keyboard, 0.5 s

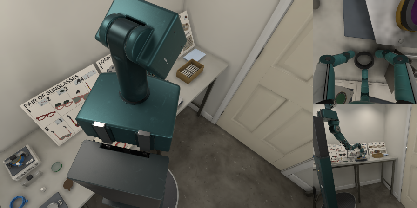R 11 949 809, 0 100 0, -92 0 -39, 60, tips 0 -38 152, 33 19 152, -33 19 152. Base. Camera 965, 2 82 57, 100 -2 0

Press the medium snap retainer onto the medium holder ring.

> x29 thumb 0 30 -11 index -36 -21 -18 middle 35 -21 -17
